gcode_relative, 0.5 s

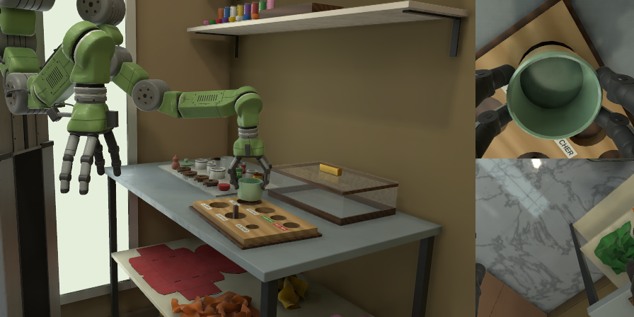R 324 -374 209, 0 0 -100, 0 100 0, 126, tips 18 -74 147, 18 74 147, -18 74 147, -18 -74 147. L 573 161 84, 6 12 -99, 100 3 6, 64, tips 19 40 147, 18 -40 146, -18 -40 146, -18 39 147. Base. Camera 737 -1199 429, -15 97 -19, 99 16 3

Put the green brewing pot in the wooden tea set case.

T1 G91 G1 X-0.3 Y0.3 Z0.2
T2 G91 G1 X-0.3 Y0.6 Z-1.0 A0.0 B0.0 C0.0 S49.0
